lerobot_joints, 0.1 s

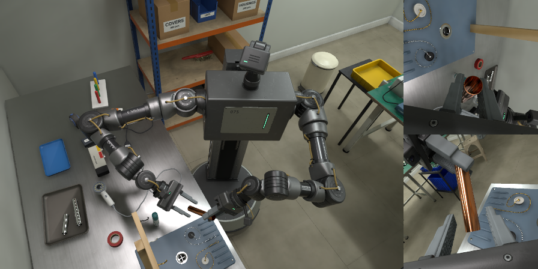R joints 64 78 -75 129 -23 11 86, 454 -236 186, 36 83 -42, 86 -47 -20, 46. L joints 78 4 -66 101 -63 -24 3, 503 -172 221, 25 -75 -62, 8 -62 78, 21. Torso joints 687. Base. Camera 897 -255 1244, -60 5 -80, 2 100 5
{"right_j1.pos": 64.1, "right_j2.pos": 78.2, "right_j3.pos": -74.7, "right_j4.pos": 129.1, "right_j5.pos": -23.2, "right_j6.pos": 10.6, "right_j7.pos": 86.3, "right_grip.pos": 42, "left_j1.pos": 77.9, "left_j2.pos": 3.9, "left_j3.pos": -66.3, "left_j4.pos": 101.1, "left_j5.pos": -63.2, "left_j6.pos": -24.1, "left_j7.pos": 2.6, "left_grip.pos": 19, "t1.pos": 687.5, "forward.pos": 0.0, "left.pos": 0.0, "turn_left.pos": 0.0}

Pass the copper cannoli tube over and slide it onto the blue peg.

{"right_j1.pos": 64.3, "right_j2.pos": 79.8, "right_j3.pos": -74.3, "right_j4.pos": 129.3, "right_j5.pos": -23.3, "right_j6.pos": 12.0, "right_j7.pos": 86.4, "right_grip.pos": 42, "left_j1.pos": 77.9, "left_j2.pos": 3.9, "left_j3.pos": -66.2, "left_j4.pos": 101.2, "left_j5.pos": -63.2, "left_j6.pos": -24.2, "left_j7.pos": 2.7, "left_grip.pos": 0, "t1.pos": 687.6, "forward.pos": 0.0, "left.pos": 0.0, "turn_left.pos": 0.0}
